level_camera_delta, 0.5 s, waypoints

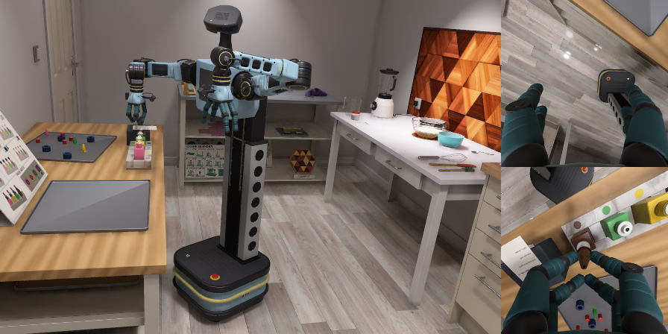R -486 497 1933, -1 100 0, -24 0 -97, 13, tips 18 -15 130, 19 14 130, -19 7 127, -19 -7 127. L -81 359 1436, 0 100 0, -66 0 76, 112, tips 19 66 131, 19 -66 131, -19 -66 131, -19 66 131. Base. Camera 1482, 2 33 94, 100 -7 0

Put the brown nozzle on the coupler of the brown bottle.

R501503500500499499487t500507497i500489496m500498499r500503498 L500500500500500500500 B500500500
